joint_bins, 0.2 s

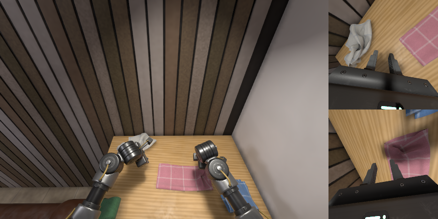R joints 19 8 -25 94 4 -91 114, 575 -195 916, 37 -11 -92, -93 5 -38, 37. L joints 20 3 -17 92 -36 -76 -6, 595 108 933, 50 -16 -85, -78 -50 -37, 30. Torso joints 901. Base. Head 0 38. Camera 137 0 1610, 79 0 -62, 0 -100 0

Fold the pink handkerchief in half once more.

126 127 129 130 118 130 111 86 124 129 133 134 131 126 133 70 128 128 128 128 128 128
